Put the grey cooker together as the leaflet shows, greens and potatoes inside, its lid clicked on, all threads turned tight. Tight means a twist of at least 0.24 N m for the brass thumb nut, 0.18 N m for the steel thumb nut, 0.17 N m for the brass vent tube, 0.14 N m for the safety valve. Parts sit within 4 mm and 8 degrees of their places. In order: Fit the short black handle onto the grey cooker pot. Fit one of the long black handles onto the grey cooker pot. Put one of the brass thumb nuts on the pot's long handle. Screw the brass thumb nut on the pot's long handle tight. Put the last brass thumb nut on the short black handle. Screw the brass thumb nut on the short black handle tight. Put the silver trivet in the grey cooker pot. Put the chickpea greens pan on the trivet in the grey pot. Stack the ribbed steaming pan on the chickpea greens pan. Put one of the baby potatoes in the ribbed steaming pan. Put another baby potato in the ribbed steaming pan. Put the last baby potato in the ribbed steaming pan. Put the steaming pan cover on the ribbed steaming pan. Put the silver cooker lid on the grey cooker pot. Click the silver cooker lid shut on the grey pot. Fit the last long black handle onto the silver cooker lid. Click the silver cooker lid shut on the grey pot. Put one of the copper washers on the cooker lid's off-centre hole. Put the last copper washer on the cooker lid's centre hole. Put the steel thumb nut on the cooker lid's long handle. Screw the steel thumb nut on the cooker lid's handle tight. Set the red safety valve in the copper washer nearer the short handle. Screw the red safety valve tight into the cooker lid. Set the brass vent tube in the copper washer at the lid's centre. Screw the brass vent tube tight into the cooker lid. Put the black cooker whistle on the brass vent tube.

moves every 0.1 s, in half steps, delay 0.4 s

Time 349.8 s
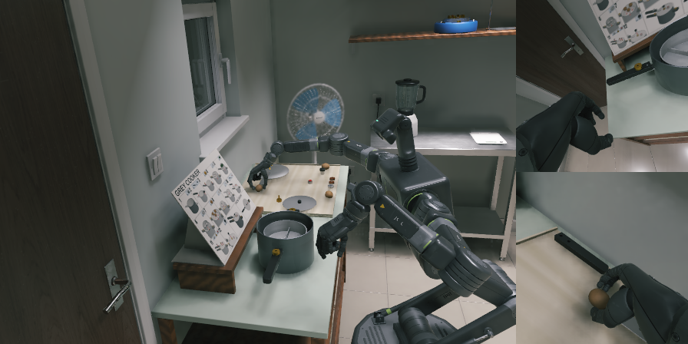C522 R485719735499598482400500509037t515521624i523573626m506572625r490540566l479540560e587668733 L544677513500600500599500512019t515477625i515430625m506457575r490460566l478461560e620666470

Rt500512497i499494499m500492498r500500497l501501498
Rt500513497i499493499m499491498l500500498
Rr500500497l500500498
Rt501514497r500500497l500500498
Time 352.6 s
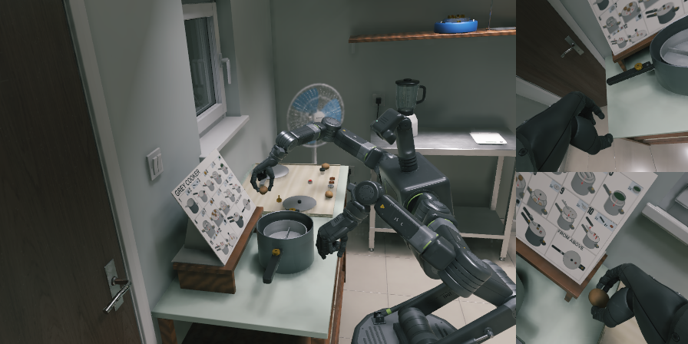C522 R493683648499598483400500509032t515523624i523569626m506571626r490542556l478542551e572643716 L544677513500600500599500512019t515477625i515430625m506457575r490460566l478461560e620666470

R525492392
R527498393
R527498393e478478412
R527498393
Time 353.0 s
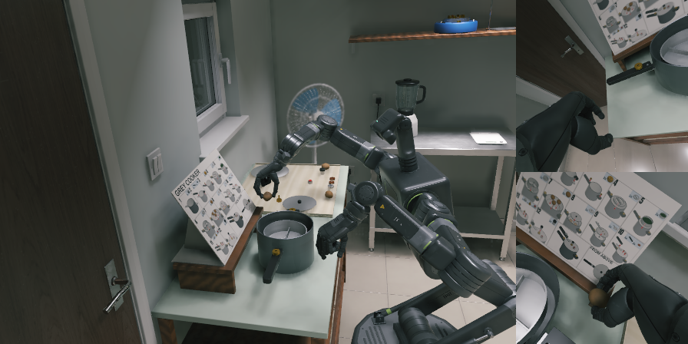C522 R498679625499598483400500509032t515523624i523569626m506571626r490542556l478542551e565637702 L544677513500600500599500512019t515477625i515430625m506457575r490460566l478461560e620666470

R527496391
R526498395
R525498403
R523498418e499494421
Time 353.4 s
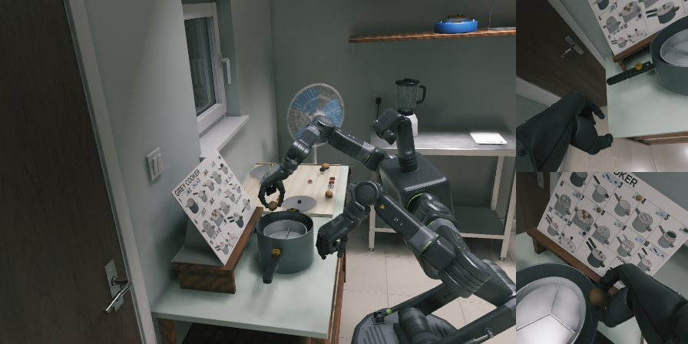C522 R503679603499598483400500509032t515523624i523569626m506571626r490542556l478542551e559633685 L544677513500600500599500512019t515477625i515430625m506457575r490460566l478461560e620666469

R516496442
R511496467t500514497m501492497r500501500
R506498487
hold
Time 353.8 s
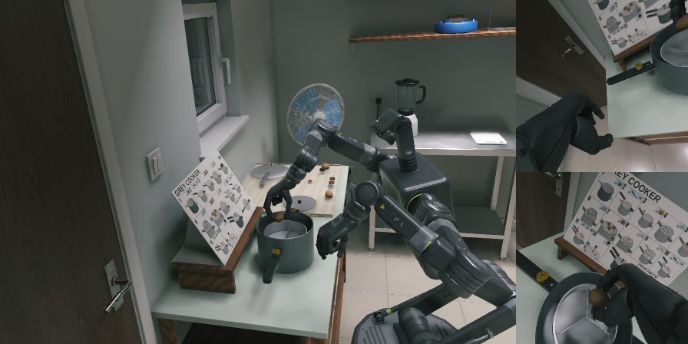C522 R508679581499598483400500509032t515523624i523569626m506571626r490542556l478542551e556631666 L544677513500600500599500512019t515477625i515430625m506457575r490460566l478461560e620666470

hold
hold
hold
hold
